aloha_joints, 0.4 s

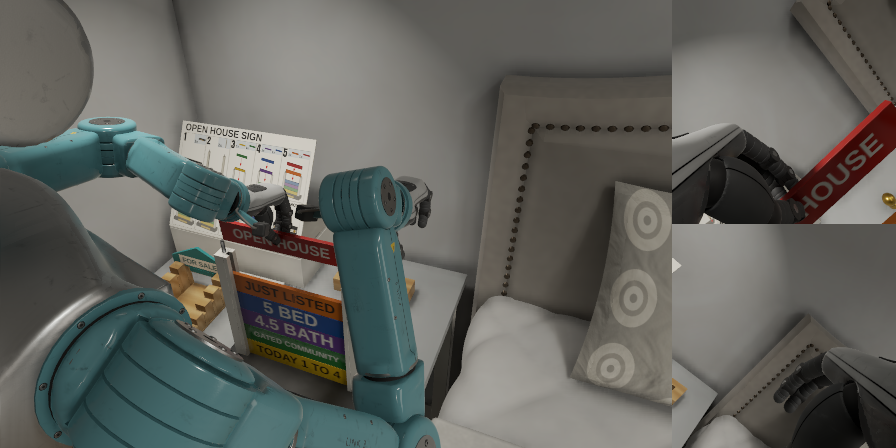R joints 35 12 -18 133 10 -105 20, 476 -157 1181, 32 4 -95, 94 12 32, 49, tips 15 15 124, 24 78 125, 7 78 126. L joints 79 25 -89 126 28 -111 103, 439 84 1108, 23 6 -97, -94 -23 -24, 3, tips 15 -38 124, 23 -56 125, 6 -56 125. Torso joints 427. Base. Camera -51 -478 1613, 63 55 -55, 63 -78 -6
[1.385, 0.434, -1.545, 2.201, 0.496, -1.943, 1.794, 0.04, 0.015, -0.038, 0.124, 0.023, -0.056, 0.125, 0.006, -0.056, 0.125, 0.615, 0.217, -0.316, 2.328, 0.168, -1.831, 0.348, 0.51, 0.015, 0.015, 0.124, 0.024, 0.078, 0.125, 0.007, 0.078, 0.126, 0.427, 0.000, 0.000, 0.000]

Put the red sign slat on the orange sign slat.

[1.342, 0.438, -1.603, 2.167, 0.440, -1.888, 1.818, 0.00, 0.017, -0.053, 0.119, 0.023, -0.050, 0.123, 0.006, -0.051, 0.123, 0.615, 0.217, -0.316, 2.328, 0.168, -1.830, 0.348, 0.51, 0.015, 0.015, 0.124, 0.023, 0.079, 0.125, 0.007, 0.079, 0.126, 0.427, 0.000, 0.000, 0.000]
